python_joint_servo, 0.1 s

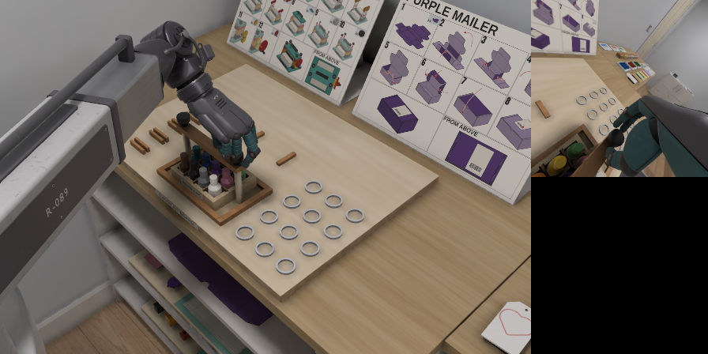R joints -48 85 130 -36 -94 105, 531 372 145, 2 0 -100, 55 -83 1, 34, tips 15 23 122, 24 71 123, 7 72 123, -9 31 78, -18 32 70. Torso joints 696. Base. Camera 232 -449 868, 30 68 -67, 91 -42 -3
arm.servo_j([-0.844, 1.487, 0.130, -0.633, -1.643, 1.838])
arm.gripper.move(0.034)
arm.move_thumb(0.015, 0.023, 0.122)
arm.move_index(0.024, 0.071, 0.123)
arm.move_middle(0.007, 0.072, 0.123)
arm.move_ring(-0.009, 0.031, 0.078)
arm.move_little(-0.018, 0.032, 0.070)
torso.move(0.696)
base.move(0.000, 0.000, 0.000)

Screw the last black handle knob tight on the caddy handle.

arm.gripper.move(0.017)
arm.move_thumb(0.015, 0.033, 0.122)
arm.move_index(0.024, 0.064, 0.123)
arm.move_middle(0.007, 0.062, 0.123)
arm.move_little(-0.018, 0.032, 0.071)
